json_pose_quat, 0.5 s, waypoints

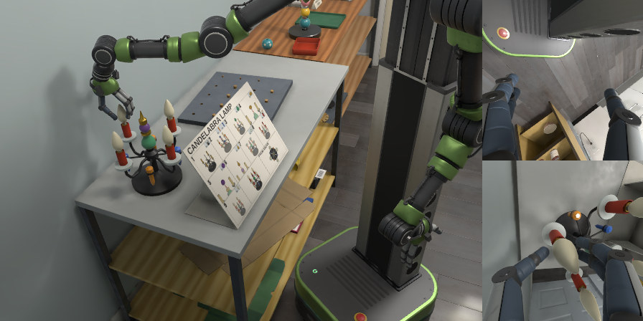R 655 -583 1016, -19 18 -97, -70 67 26, 41, tips 0 -30 145, 12 28 147, -12 29 147. L 20 221 665, -39 0 -92, -92 0 39, 126, tips 0 75 145, 12 -74 147, -12 -74 147. Base. Camera 943 753 1810, -38 -69 -62, -84 53 -7
{"right": {"position": [0.655, -0.583, 1.016], "rotation": [0.052, 0.388, -0.912, -0.121], "gripper": 0.041, "thumb": [0.000, -0.030, 0.145], "index": [0.012, 0.028, 0.147], "middle": [-0.012, 0.029, 0.147]}, "left": {"position": [0.020, 0.221, 0.665], "rotation": [0.141, 0.693, -0.692, -0.141], "gripper": 0.126, "thumb": [0.000, 0.075, 0.145], "index": [0.012, -0.074, 0.147], "middle": [-0.012, -0.074, 0.147]}, "base": [0.000, 0.000, 0.000]}

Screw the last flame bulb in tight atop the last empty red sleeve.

{"right": {"position": [0.654, -0.583, 1.016], "rotation": [0.021, 0.154, -0.979, -0.131], "gripper": 0.027, "thumb": [0.000, -0.022, 0.146], "index": [0.012, 0.023, 0.147], "middle": [-0.012, 0.021, 0.147]}, "left": {"position": [0.020, 0.222, 0.665]}}
